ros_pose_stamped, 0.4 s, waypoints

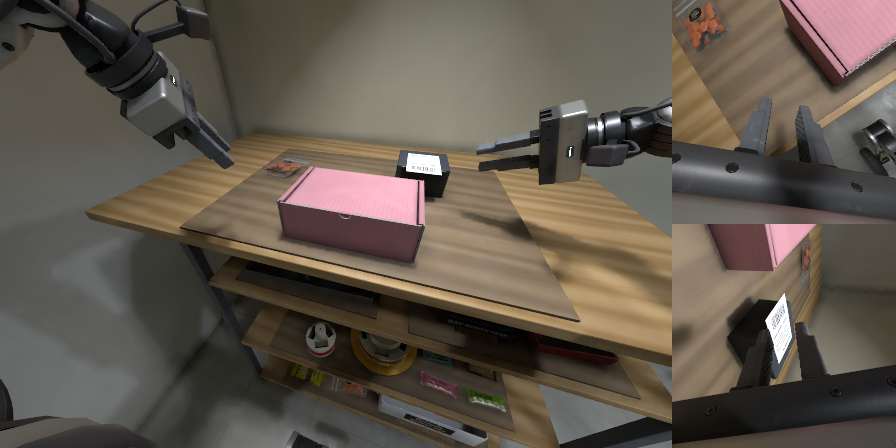R 591 -104 140, 24 89 -40, -9 43 90, 24. L 396 312 167, 52 -12 -85, -68 -66 -32, 26. Base. Camera 122 28 295, 75 25 -61, 32 -95 0
right_pose: {position: {x: 0.5911, y: -0.1042, z: 0.1395}, orientation: {x: 0.028, y: 0.836, z: 0.534, w: 0.127}}
right_gripper: {position: 0.0242}
left_pose: {position: {x: 0.3964, y: 0.3116, z: 0.1672}, orientation: {x: -0.870, y: 0.408, z: -0.271, w: 0.059}}
left_gripper: {position: 0.0262}
base: {forward: 0.0000, left: 0.0000, turn_left: 0.000}

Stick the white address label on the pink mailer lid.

right_pose: {position: {x: 0.6154, y: -0.0939, z: 0.1254}, orientation: {x: 0.035, y: 0.763, z: 0.644, w: 0.035}}
left_pose: {position: {x: 0.3963, y: 0.3117, z: 0.1672}, orientation: {x: -0.870, y: 0.408, z: -0.271, w: 0.059}}
base: {forward: 0.0001, left: -0.0001, turn_left: 0.000}
